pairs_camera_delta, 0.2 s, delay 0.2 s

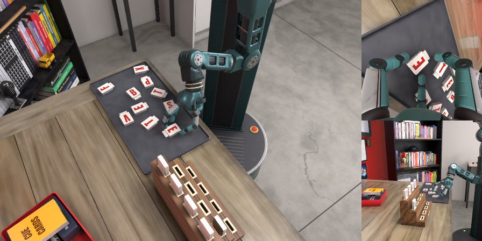R -25 17 1007, -50 75 43, -81 -58 7, 62, tips 0 -39 152, 35 20 152, -34 20 153. Base. Camera 1587, -1 -61 -79

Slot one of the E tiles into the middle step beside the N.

position x=+0 y=+6 z=+8 thumb thumb_x=+0 thumb_y=+0 thumb_z=+0 index index_x=+0 index_y=+0 index_z=+0 middle middle_x=+0 middle_y=+0 middle_z=+0 | base forward=+0 left=+0 turn_left=+0.0
